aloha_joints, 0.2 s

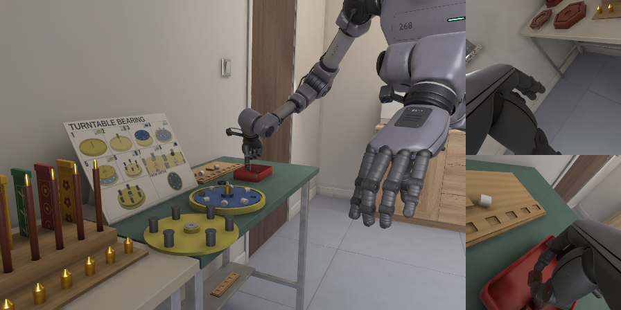R joints -27 43 92 18 -92 141, 169 -612 49, 0 0 -100, -70 -71 0, 5, tips 14 32 124, 22 59 126, 5 44 63, -12 42 56, -28 40 51. L joints 23 -12 88 -12 -74 0, 603 193 204, 0 0 -100, -100 0 0, 96, tips 15 12 123, 26 -105 124, 5 -106 125, -16 -106 122, -40 -102 103. Torso joints 573. Base. Camera 1047 420 360, -60 -78 -19, -79 61 1
[0.399, -0.201, 1.536, -0.203, -1.290, 0.008, 1.00, 0.015, 0.012, 0.123, 0.026, -0.105, 0.124, 0.005, -0.106, 0.125, -0.016, -0.106, 0.122, -0.040, -0.102, 0.103, -0.473, 0.744, 1.598, 0.307, -1.609, 2.465, 0.05, 0.014, 0.032, 0.124, 0.022, 0.059, 0.126, 0.005, 0.044, 0.063, -0.012, 0.042, 0.056, -0.028, 0.040, 0.051, 0.573, 0.000, 0.000, 0.000]

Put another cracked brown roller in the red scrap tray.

[0.399, -0.201, 1.536, -0.203, -1.290, 0.008, 1.00, 0.015, 0.012, 0.123, 0.026, -0.105, 0.124, 0.005, -0.106, 0.125, -0.016, -0.106, 0.122, -0.040, -0.102, 0.103, -0.434, 0.692, 1.528, 0.251, -1.576, 2.430, 0.04, 0.014, 0.031, 0.124, 0.022, 0.059, 0.125, 0.005, 0.044, 0.063, -0.012, 0.041, 0.056, -0.027, 0.040, 0.051, 0.573, 0.000, 0.000, 0.000]
